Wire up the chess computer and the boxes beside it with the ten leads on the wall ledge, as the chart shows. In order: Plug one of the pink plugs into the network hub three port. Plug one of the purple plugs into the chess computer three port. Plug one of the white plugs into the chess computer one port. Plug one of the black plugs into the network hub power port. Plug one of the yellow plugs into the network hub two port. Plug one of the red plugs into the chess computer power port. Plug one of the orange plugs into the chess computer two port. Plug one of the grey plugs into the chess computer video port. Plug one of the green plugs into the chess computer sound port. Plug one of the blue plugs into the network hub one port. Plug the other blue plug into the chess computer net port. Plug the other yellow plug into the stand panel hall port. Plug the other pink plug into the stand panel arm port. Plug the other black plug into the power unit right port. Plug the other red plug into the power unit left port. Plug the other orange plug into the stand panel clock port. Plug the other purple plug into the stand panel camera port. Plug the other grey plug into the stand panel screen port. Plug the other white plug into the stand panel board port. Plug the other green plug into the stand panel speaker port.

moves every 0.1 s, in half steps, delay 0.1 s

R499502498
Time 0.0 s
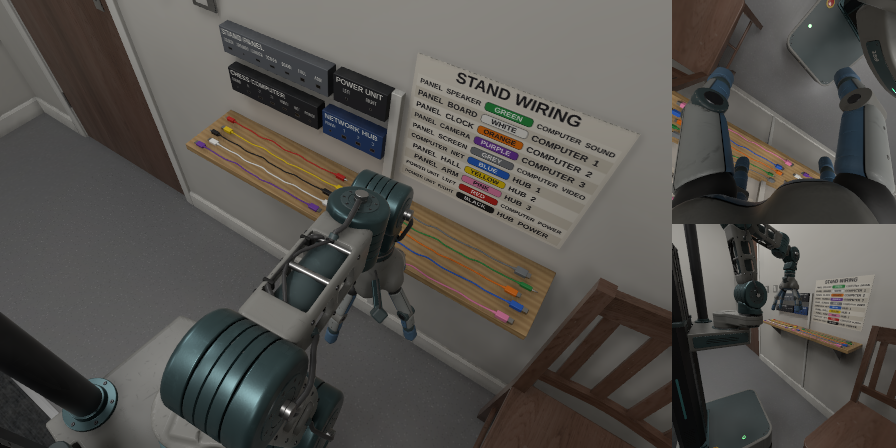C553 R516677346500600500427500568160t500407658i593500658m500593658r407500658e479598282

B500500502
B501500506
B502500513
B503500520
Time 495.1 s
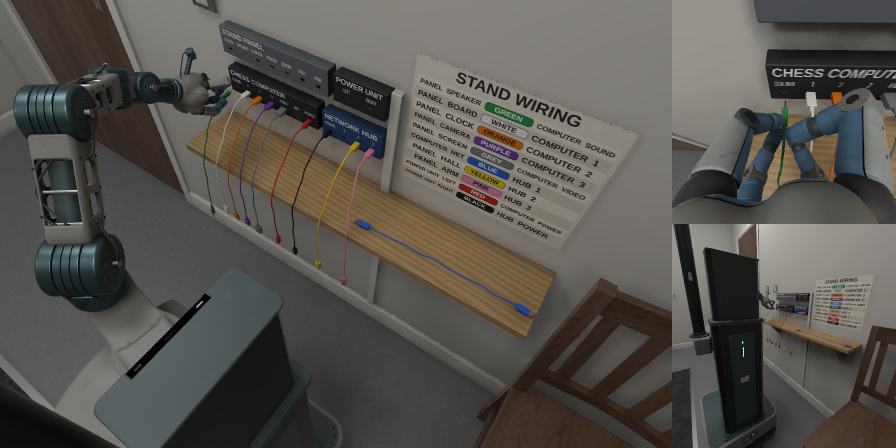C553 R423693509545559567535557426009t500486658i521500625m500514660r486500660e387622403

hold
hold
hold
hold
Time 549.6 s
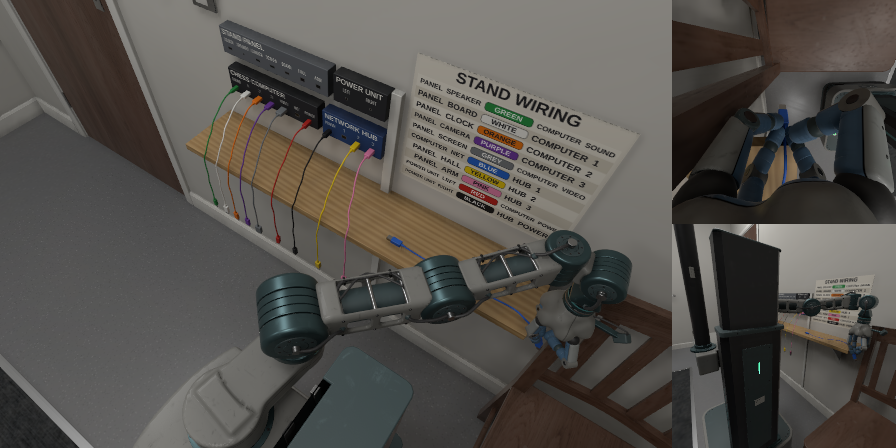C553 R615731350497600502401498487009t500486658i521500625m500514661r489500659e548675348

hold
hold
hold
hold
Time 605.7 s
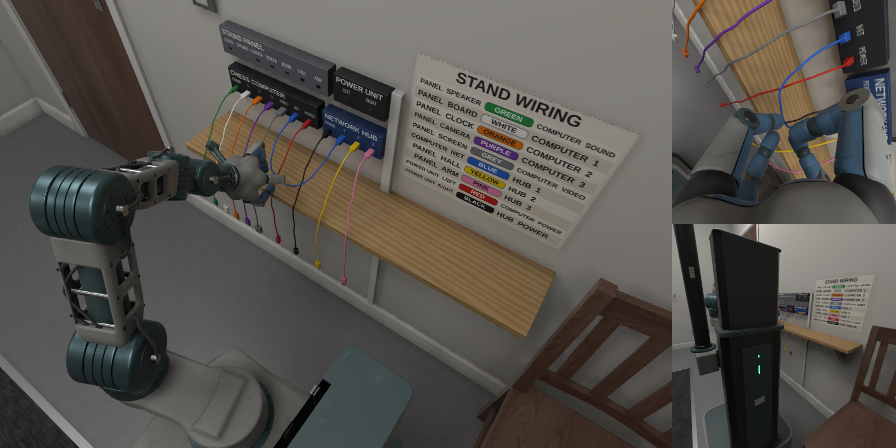C553 R463706437542567561590461480017t500487657i521500625m500522658r478500657e420614347

R521580435458438441500e514518517
R527584439458436441500
R528586437458434441500
R532588442460438442500
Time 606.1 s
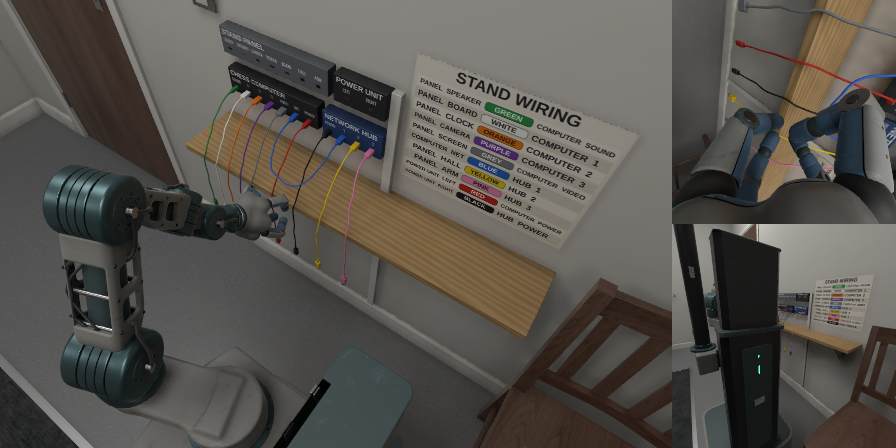C553 R467721425543567561566431528017t500487657i521500625m500522658r478500657e423617350

R532588447462442446500e552550537
R528588458465448451500e553560539
R525588471470454458500
R523594486475462466500
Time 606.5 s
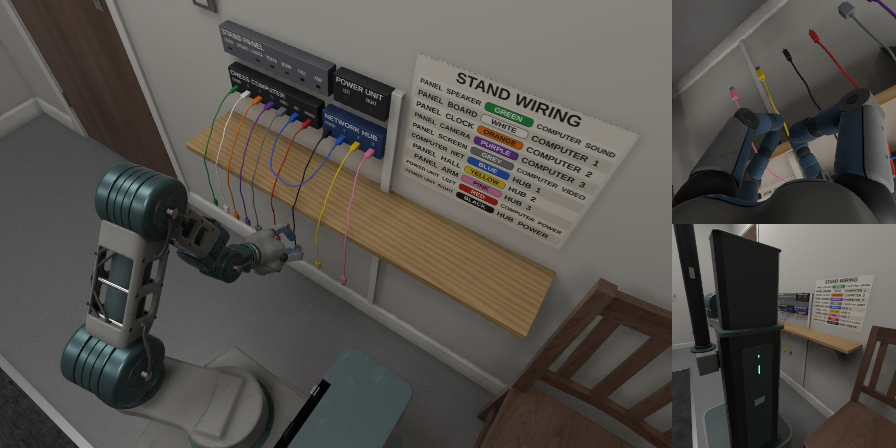C553 R474742413544567560510430570017t500487657i521500625m500522658r478500657e437631362

R520596496481470474500e552586543
R517594504485476479500
R513590510489480483500
R510578512490484488500
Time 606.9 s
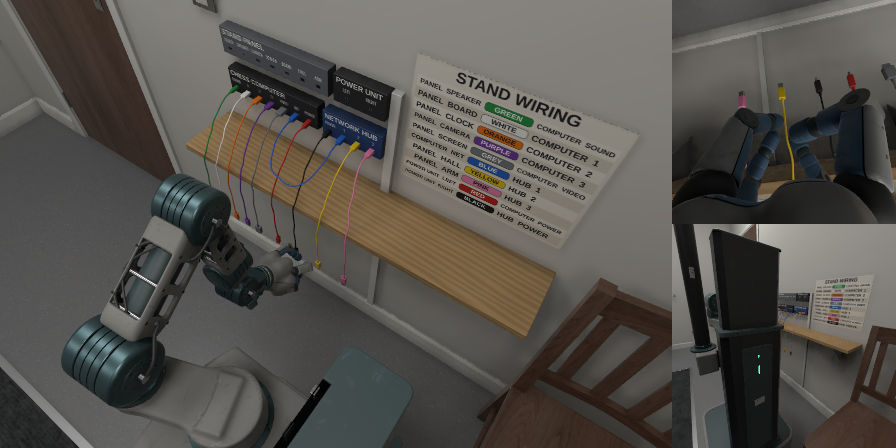C553 R478763413544567561481441578017t500487657i521500625m500522658r478500657e447650371

R508560509491488489500
R505540506494492492500
R504526505496496495500
R503512503499498498500
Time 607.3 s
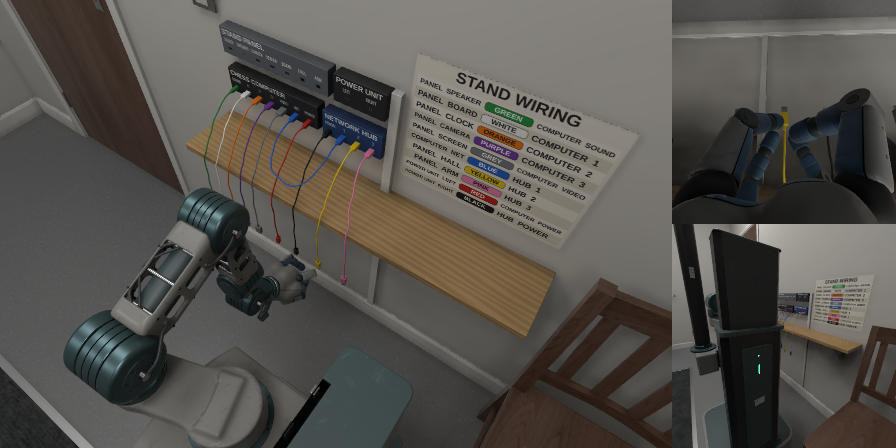C553 R480774414544567560471447580017t500487657i521500625m500522658r478500657e449658374

hold
R500500500
hold
hold
hold
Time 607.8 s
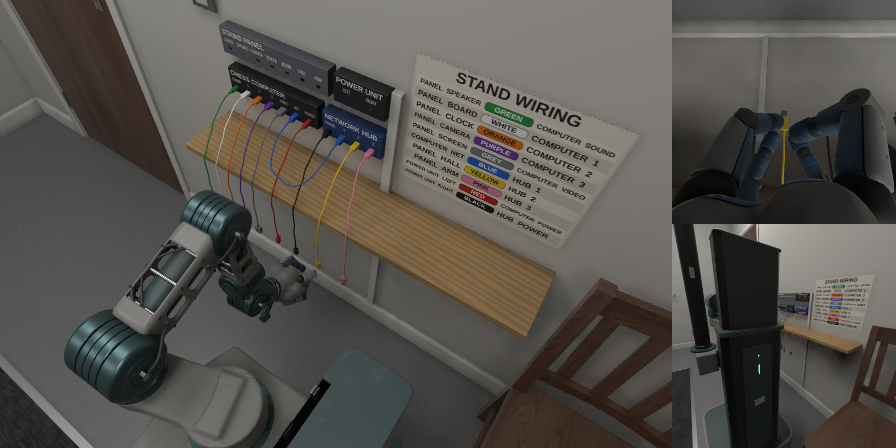C553 R480776415543567560470448580017t500487657i521500625m500522658r478500657e449660374

R505502509
R514504520501502502500
R521508532501506502500
R525508539501506502500
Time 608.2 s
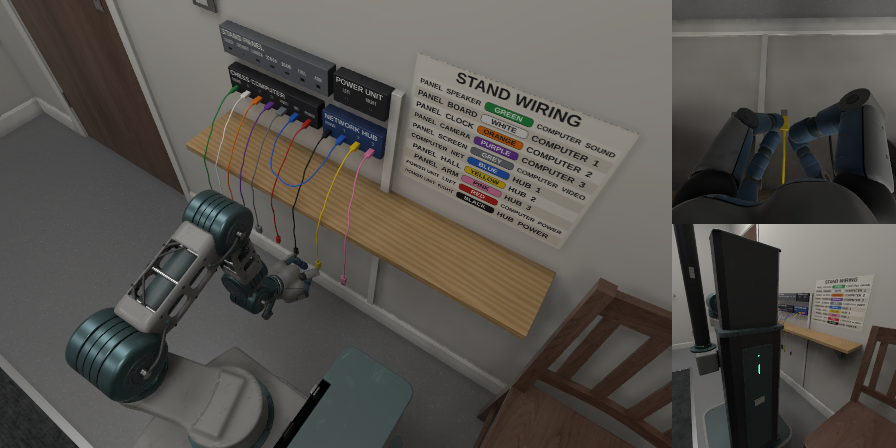C553 R482776417544567560472447580017t500487657i521500625m500522658r478500657e450660375

R522506536
R520502527
R513500518
R507500512
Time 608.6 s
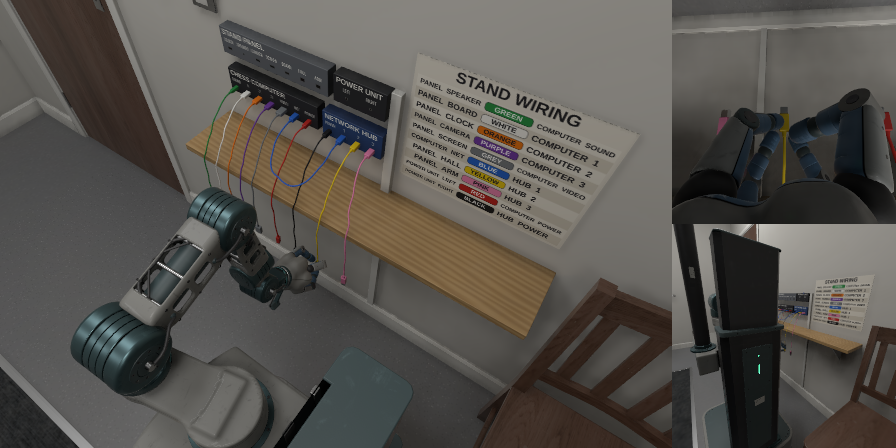C553 R487777425545567560473446580017t500487657i521500625m500522658r478500657e451662379

R504500505
hold
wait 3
Rm500494500r506500500
hold
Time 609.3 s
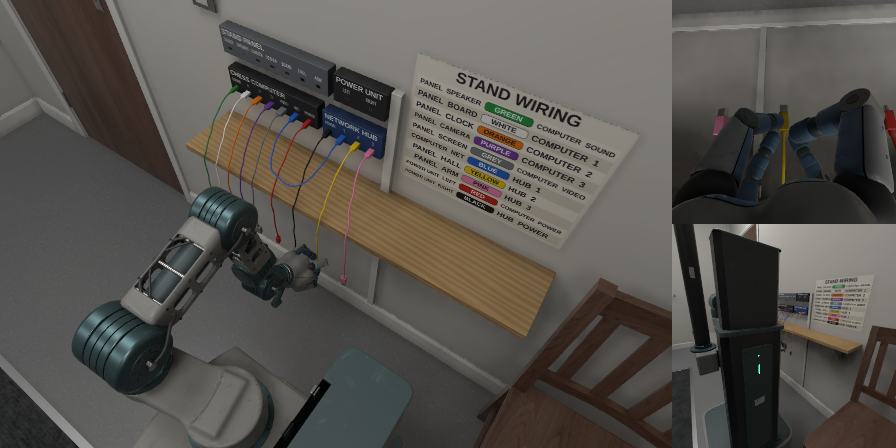C553 R487777425545567560473446580017t500487657i521500625m500522658r478500657e451662379

Rm500494500r506500500
Rm500494500r506500500
Rm500494500r506500500
Rm500494500r506500500
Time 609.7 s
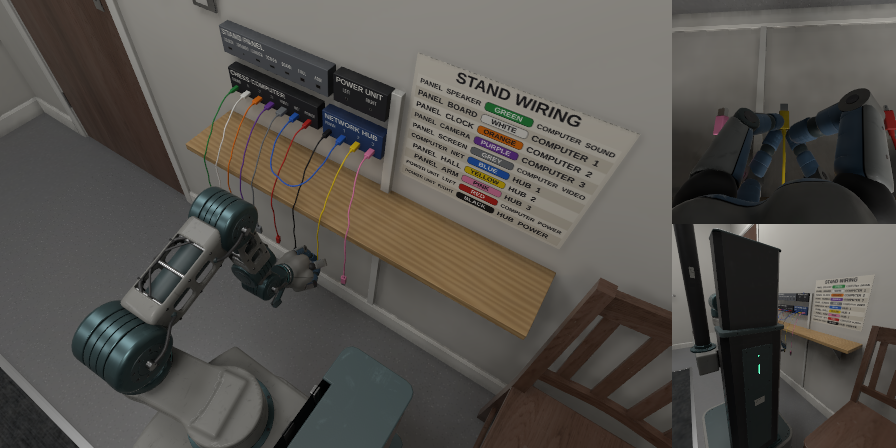C553 R487777426545567560473446580010t500487657i521500625m500516658r484500658e451662379

Rm500494500r506500500
Rm500492498r508500498
hold
Rr508500497
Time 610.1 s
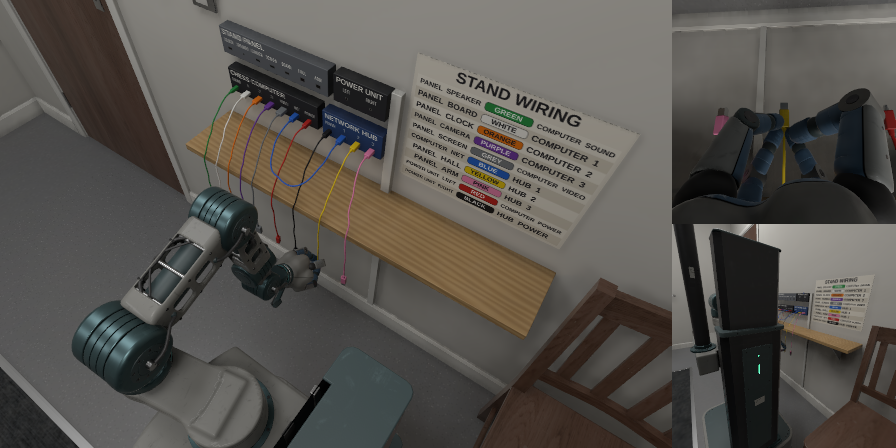C553 R487777426545567560473446580009t500487657i521500625m500515660r486500660e451662379

hold
hold
R497498497
R495494494
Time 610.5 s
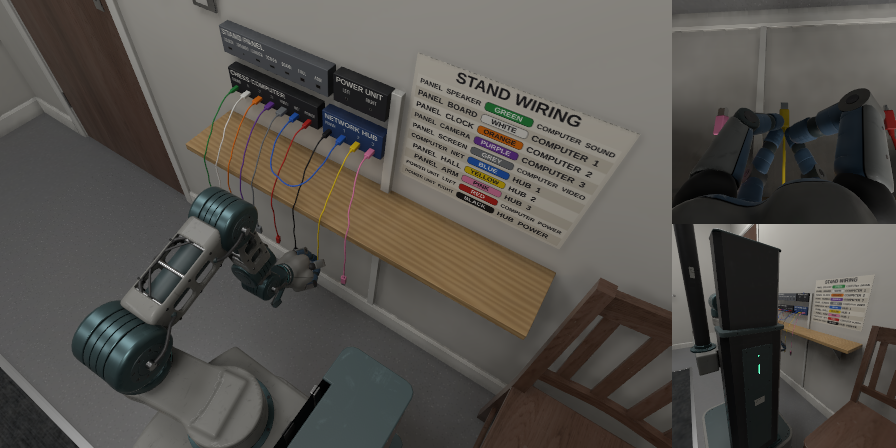C553 R487777425545567560473446580009t500487657i521500625m500515660r486500660e451662379

R493482488
R489466481498500501500
R482444476
R478424474498498501500
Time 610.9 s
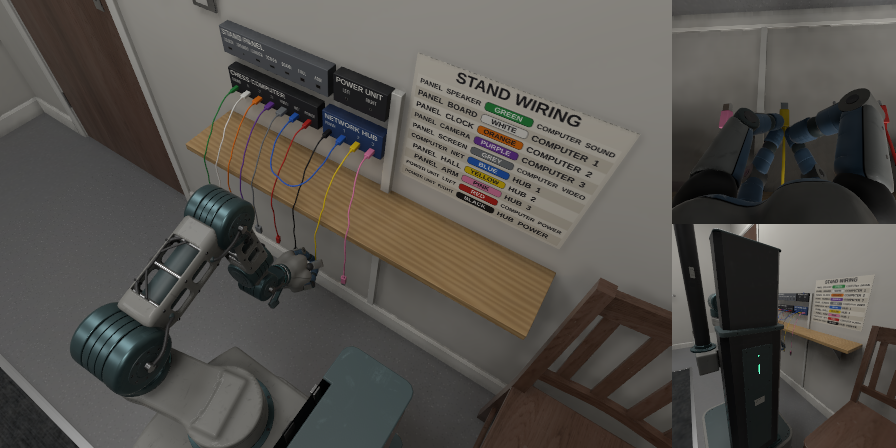C553 R485772422544567559474447580009t500487657i521500625m500515660r486500660e449654375

R477404475499502506500
R476390481505510512500
R472382492513518518500
R471378503518528524500
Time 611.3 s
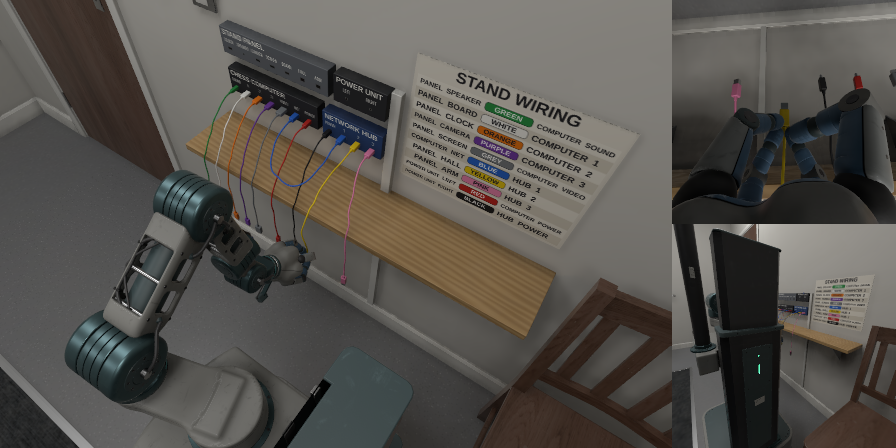C553 R480751417543569559480444580009t500487657i521500625m500515660r486500660e440633364

R472378516524538532500
R474376525529544538500
R477378532534550544500
R481380537537556547500
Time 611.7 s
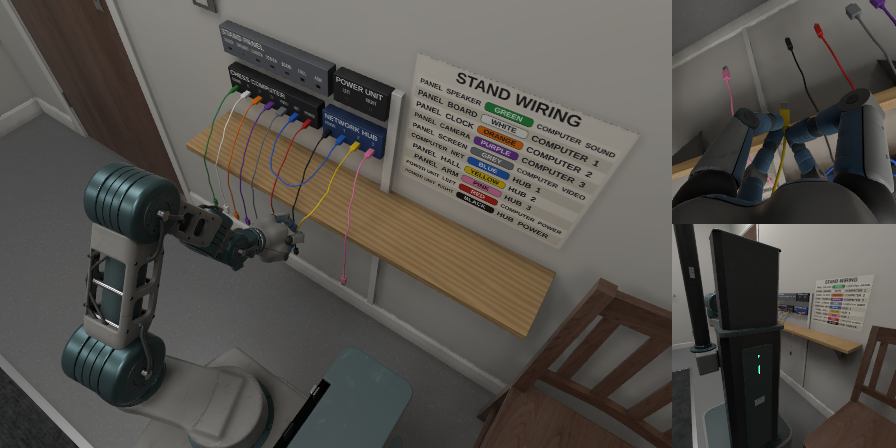C553 R474728420543568560511430571009t500487657i521500625m500514660r486500660e430620352

R488380541541560552500
R493380545543562555500
R497384547543564558500
R499386548544566559500
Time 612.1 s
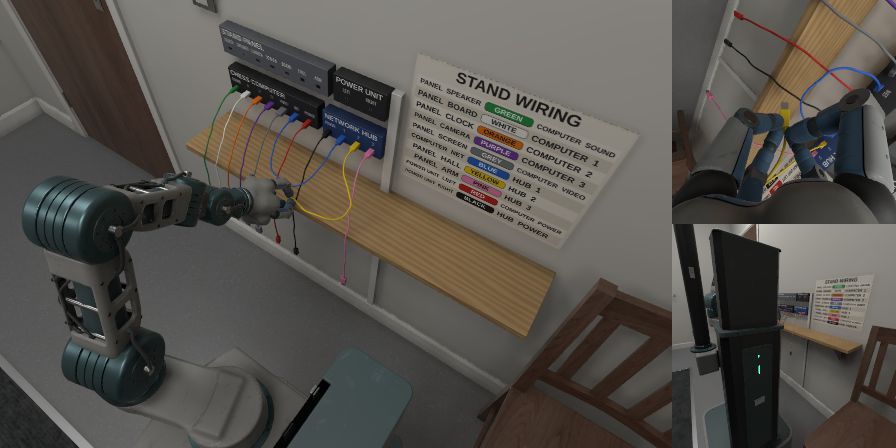C553 R472702428544566561562429532009t500487657i521500625m500514660r486500660e421612339

R501390548546566561500
R501396548547564560500
R501412554546564558500
R497428562546562558500
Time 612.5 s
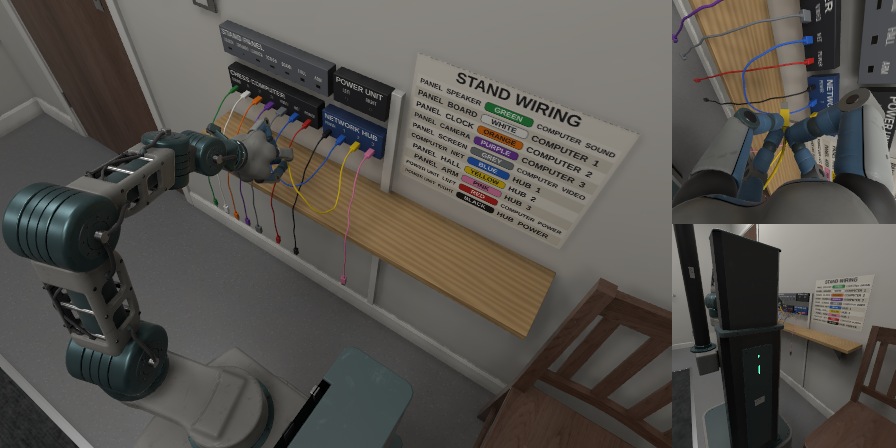C553 R472676440545565562589469468009t500487657i521500625m500514660r486500660e420610337

R495450572545560557500
R492468577545558554500
R490484581542556551500
R491490580540550545500
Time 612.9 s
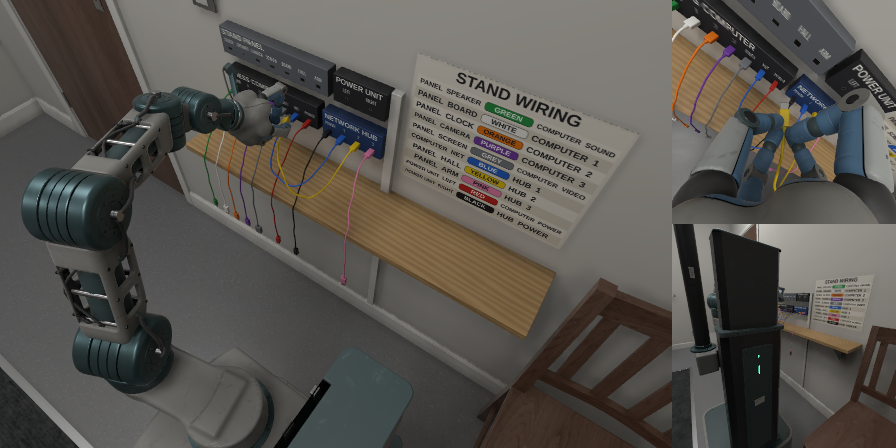C553 R470666455546563563568521429009t500487657i521500625m500514660r486500660e421613349

R498492572534540537500
R503488563526528528500
R509486548517518517500
R511488535511510509500
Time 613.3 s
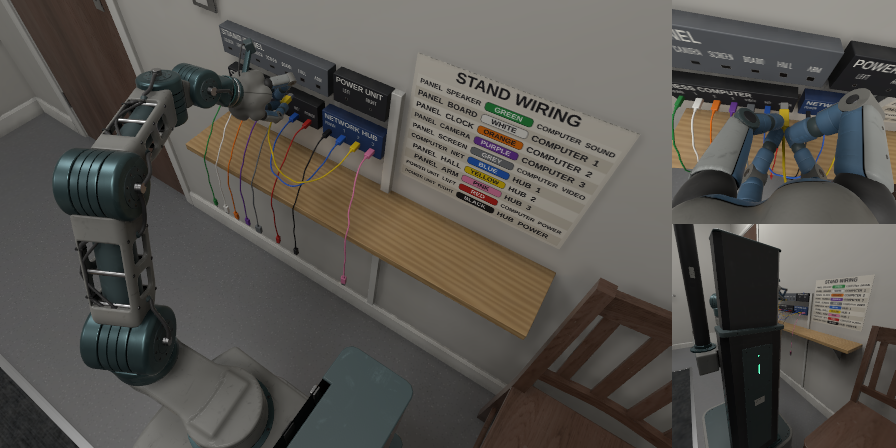C553 R470665469547561563540549422009t500487657i521500625m500514660r486500660e422617359

R511490522
R507494512
R504496505
hold
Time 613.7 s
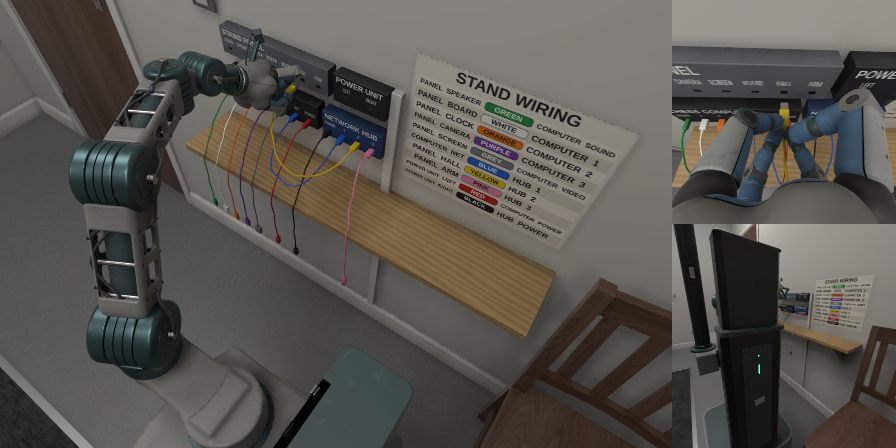C553 R473663474548561564534554423009t500487657i521500625m500514660r486500660e424618364

hold
R500500500
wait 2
R503500503
R504500507
R506500510
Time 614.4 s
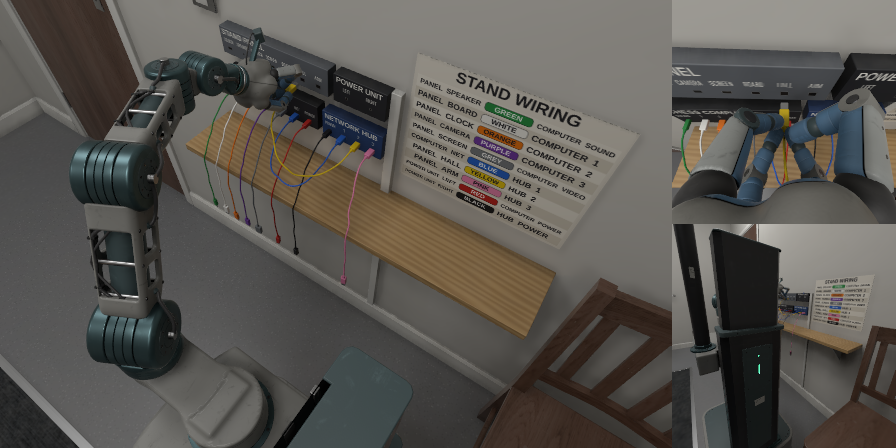C553 R473662475548560564534554423009t500487657i521500625m500514660r486500660e424618365

R509500511498500501500
R512500511
R509500511
R506500510
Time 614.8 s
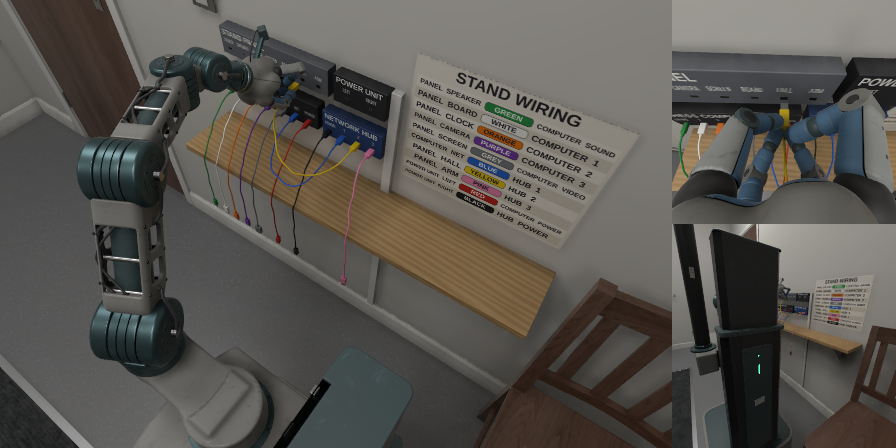C553 R475662477547561563534554423009t500487657i521500625m500514660r486500660e426620368

R505500509
R506500508
R506498508
R505498506
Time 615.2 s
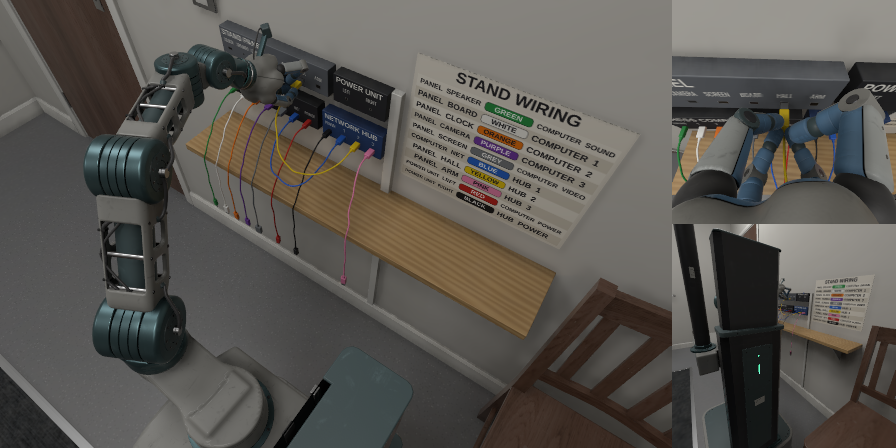C553 R476663479547561563534554423009t500487657i521500625m500514660r486500661e427620370

R505500506
hold
hold
hold
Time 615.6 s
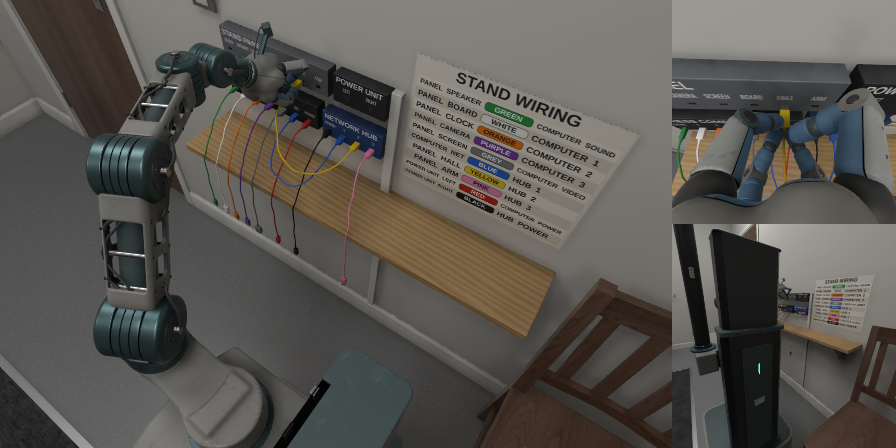C553 R476663480547561563534553423009t500487657i521500625m500514660r486500661e427620370

Rm500492496r508500496
Rm500488494r511500495
hold
Rm500489495
Rr510500495
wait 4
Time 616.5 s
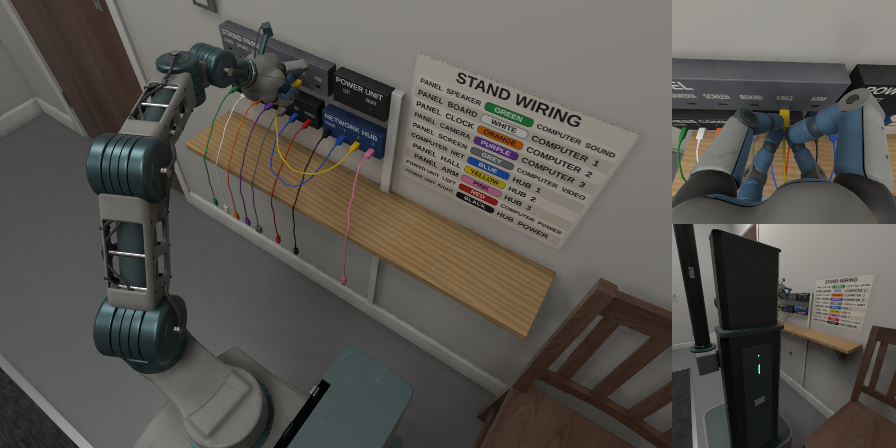C553 R476662480547561563534553423009t500487657i521500625m500514660r486500660e427620370

R507500505
R509500508
R511500509
R512500511
R514502514
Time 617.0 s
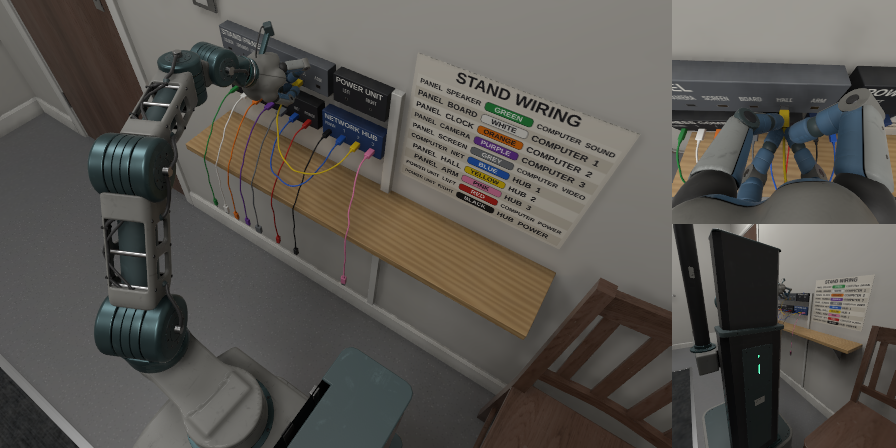C553 R477662480547562563534553423009t500487657i521500625m500514660r486500660e428621371

R518502516
R520502517
R522502520502500499500
R521504516
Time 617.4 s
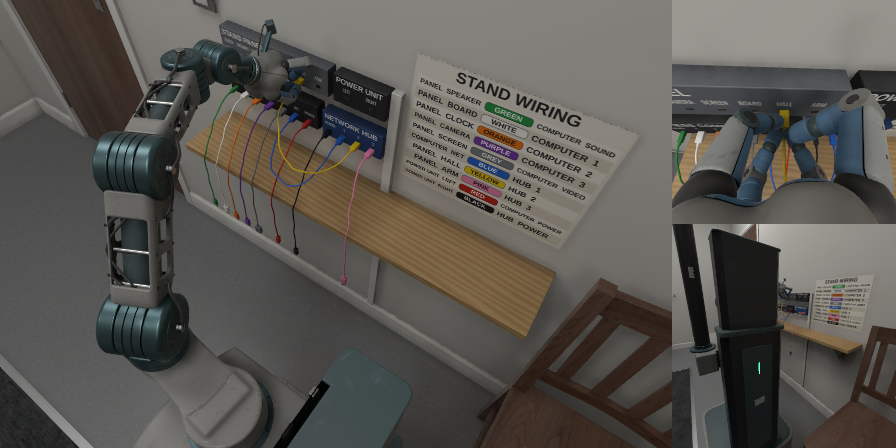C553 R478663482547562563534553422009t500487657i521500625m500514660r486500660e429621372

R523504518
hold
R521504516
R513504510
R507504505
